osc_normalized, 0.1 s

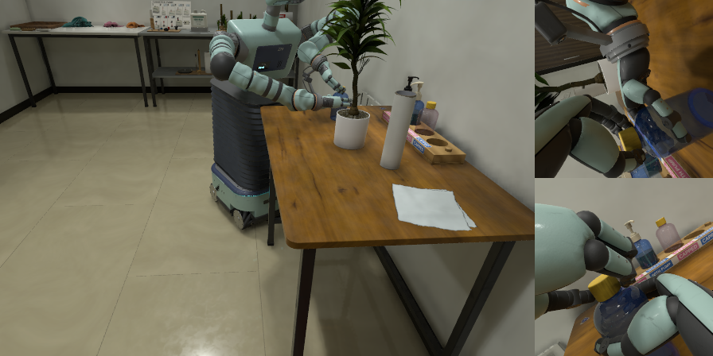R 575 55 802, -37 90 -21, 92 38 1, 47, tips 16 10 104, 19 72 108, 5 67 105. L 578 42 851, 53 63 -58, -76 65 0, 25, tips 15 -22 103, 20 -61 107, 6 -58 106. Base. Camera 1485 -898 1180, -72 49 -49, 55 84 2

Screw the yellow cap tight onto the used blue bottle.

[0.000, 0.000, 0.000, 0.000, 0.000, 0.000, 0.19, 0.000, 0.000, 0.000, 0.000, 0.000, 0.000, 0.000, 0.000, 0.000, 0.006, 0.004, 0.005, -0.200, 0.157, -0.005, 0.25, -0.002, 0.025, -0.002, -0.002, -0.024, -0.004, 0.005, -0.018, -0.005, 0.000, 0.000, 0.000]
